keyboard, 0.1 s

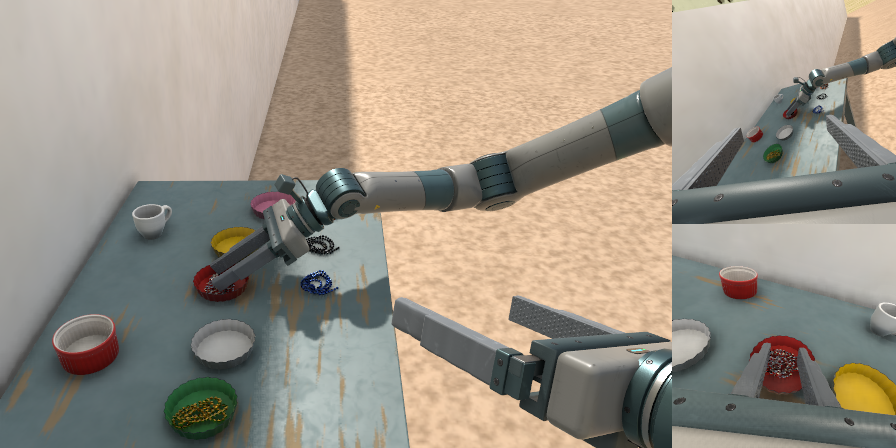R -211 623 858, -83 52 -20, -23 0 97, 42. L 114 336 402, -51 27 81, 84 32 43, 128. Camera 1472, 0 52 86, 100 1 0

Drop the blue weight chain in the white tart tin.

R> d2 r4
